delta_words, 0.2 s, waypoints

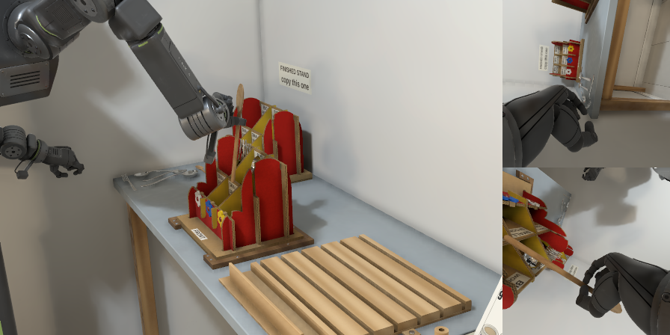R -43 342 1398, 74 29 61, -61 -11 78, 0, tips 16 31 90, 18 46 91, 6 38 53, -9 36 47, -18 35 42. L -542 575 1804, 6 79 61, -99 14 -8, 6, tips 14 -26 91, 15 -53 92, 5 -36 62, -8 -34 55, -18 -33 50. Base. Camera 612, -2 31 95, 100 6 0

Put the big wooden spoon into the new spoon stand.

R right 19 away 6 tipaway 1 cw 7 tipright 1t501507497i500493495m500500500r500499500l500500500 L right 0 tipaway 0 open 1t500500500i500500500m500500499r500500499l500500500 B500500500
